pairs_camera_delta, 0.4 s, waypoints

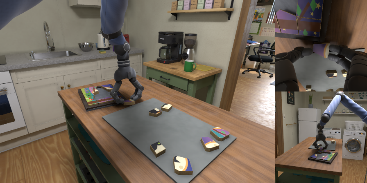R -47 49 846, 10 96 26, 87 -21 45, 44, tips 0 -35 159, 15 31 160, -15 31 160. Base. Camera 403, 0 -92 -39

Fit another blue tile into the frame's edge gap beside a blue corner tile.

position x=-12 y=-31 z=+0 rotation rx=+1.6 ry=+5.2 rz=+1.9 grip=-15 thumb thumb_x=+0 thumb_y=+3 thumb_z=-1 index index_x=+0 index_y=-4 index_z=-1 middle middle_x=+0 middle_y=-4 middle_z=-1 | base forward=+0 left=+0 turn_left=+0.0
